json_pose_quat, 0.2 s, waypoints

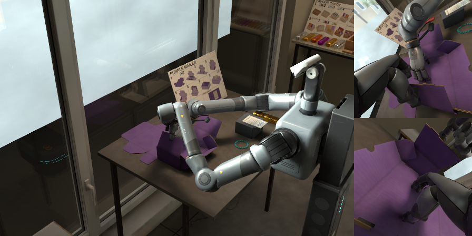R 616 81 18, 2 1 -100, 9 100 1, 74, tips 15 0 123, 28 91 125, 6 89 124, -17 92 121. L 608 171 143, 1 0 -100, -49 87 -1, 12, tips 17 -15 108, 25 -42 64, 6 -44 75, -13 -40 67. Camera -403 1477 1263, 51 -68 -53, -80 -60 0
{"right": {"position": [0.616, 0.081, 0.018], "rotation": [0.008, 0.045, 0.999, 0.005], "gripper": 0.074, "thumb": [0.015, 0.000, 0.123], "index": [0.028, 0.091, 0.125], "middle": [0.006, 0.089, 0.124], "ring": [-0.017, 0.092, 0.121]}, "left": {"position": [0.608, 0.171, 0.143], "rotation": [0.004, -0.252, 0.968, -0.003], "gripper": 0.012, "thumb": [0.017, -0.015, 0.108], "index": [0.025, -0.042, 0.064], "middle": [0.006, -0.044, 0.075], "ring": [-0.013, -0.040, 0.067]}}

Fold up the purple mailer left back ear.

{"right": {"position": [0.614, 0.078, -0.004], "rotation": [0.000, 0.043, 0.999, -0.001], "gripper": 0.071, "thumb": [0.017, 0.004, 0.124], "middle": [0.006, 0.090, 0.125]}, "left": {"position": [0.620, 0.178, 0.161], "rotation": [0.002, -0.252, 0.968, -0.003], "gripper": 0.011}}
